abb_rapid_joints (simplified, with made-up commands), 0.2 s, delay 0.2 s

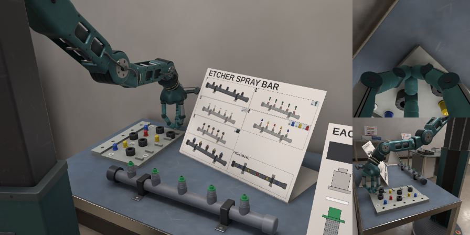R joints 23 38 45 9 -43 165, 604 -214 43, 1 -2 -100, -98 22 -2, 2, tips 0 -9 153, 7 4 154, -10 6 154. Torso joints 755. Base. Camera -610 -416 556, 92 15 -37, 14 -99 -6
MoveAbsJ [23.1,37.8,45.0,8.9,-42.5,164.6], v10, fine, tool0;
g_MoveTo 2.3;
Set_thumb [0.0,-8.6,153.3];
Set_index [7.3,4.2,153.9];
Set_middle [-9.9,5.7,153.6];
Set_torso [754.6];
Set_base [0.0,0.0,0.0];

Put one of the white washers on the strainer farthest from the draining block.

MoveAbsJ [23.1,36.9,48.6,8.5,-45.4,165.2], v80, fine, tool0;
g_MoveTo 0.0;
Set_thumb [0.0,-1.0,149.8];
Set_index [-2.5,-1.7,147.8];
Set_middle [-0.6,0.5,148.7];
Set_base [0.1,0.0,0.0];
